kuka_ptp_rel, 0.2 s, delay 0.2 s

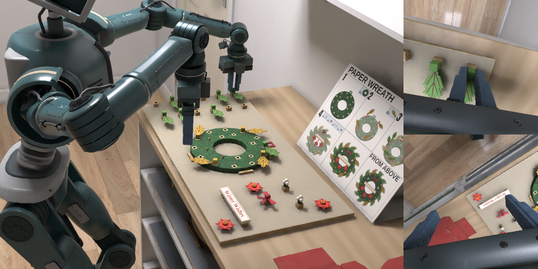R joints 128 57 -98 114 -61 102 -120, 363 -235 1150, 0 0 -100, 0 100 0, 110. L joints 89 58 -105 57 95 -78 -72, 516 526 891, -2 5 -100, 94 35 0, 15. Torso joints 397. Base. Camera 373 -1370 1778, 2 87 -50, 100 0 3

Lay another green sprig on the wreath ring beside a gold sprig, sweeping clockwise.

L: PTP_REL {A1 -0.07, A2 -0.03, A3 -0.01, A4 -0.05, A5 0.02, A6 0.07, A7 -0.01}
